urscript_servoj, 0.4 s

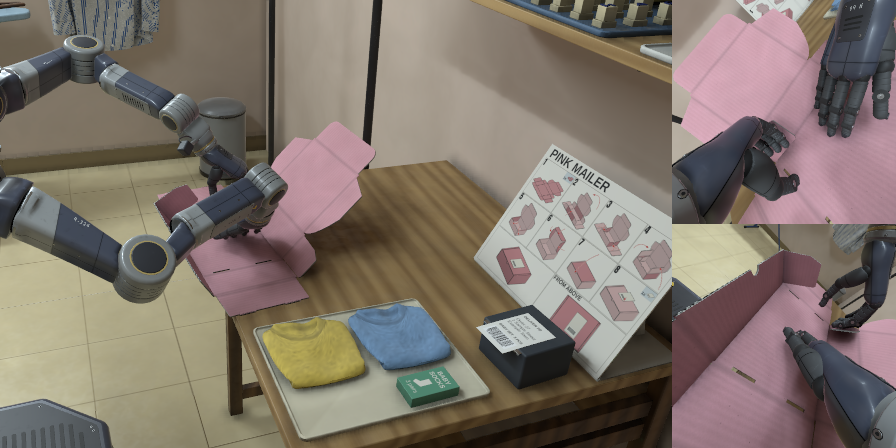R joints 21 66 -63 56 82 -84 -66, 567 -84 783, 2 -12 -99, -6 99 -12, 30, tips 56 104 74, 26 143 97, 4 154 102, -18 145 98, -39 121 88. L joints 35 93 -102 86 71 -48 41, 585 107 829, -2 1 -100, -94 35 2, 43, tips 15 -18 124, 21 -75 126, 4 -76 125, -13 -76 122, -27 -78 109. Torso joints 465. Base. Camera 222 -1327 1596, 36 80 -49, 92 -38 5
servoj([0.3594, 1.1583, -1.1019, 0.9780, 1.4374, -1.4615, -1.1528]) # right
rq_move(177) # right
set_thumb([0.056, 0.104, 0.074]) # right
set_index([0.026, 0.143, 0.097]) # right
set_middle([0.004, 0.154, 0.102]) # right
set_ring([-0.018, 0.145, 0.098]) # right
set_little([-0.039, 0.121, 0.088]) # right
servoj([0.6048, 1.6186, -1.7855, 1.4966, 1.2327, -0.8463, 0.7085]) # left
rq_move(142) # left
set_thumb([0.015, -0.018, 0.124]) # left
set_index([0.021, -0.075, 0.126]) # left
set_middle([0.004, -0.076, 0.125]) # left
set_ring([-0.013, -0.076, 0.122]) # left
set_little([-0.027, -0.078, 0.109]) # left
set_torso([0.465])
set_base([0.000, 0.000, 0.0000])

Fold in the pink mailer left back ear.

servoj([0.3421, 1.1688, -1.1266, 0.9636, 1.4085, -1.4701, -1.1303]) # right
rq_move(217) # right
set_index([0.027, 0.144, 0.096]) # right
set_middle([0.003, 0.137, 0.117]) # right
set_ring([-0.018, 0.144, 0.097]) # right
set_little([-0.040, 0.123, 0.085]) # right
servoj([0.5500, 1.5347, -1.8279, 1.5609, 0.7861, -0.9026, 1.2243]) # left
rq_move(140) # left
set_index([0.021, -0.076, 0.126]) # left
set_middle([0.004, -0.075, 0.126]) # left
set_little([-0.027, -0.079, 0.109]) # left
set_torso([0.464])
set_base([0.000, 0.000, -0.0002])
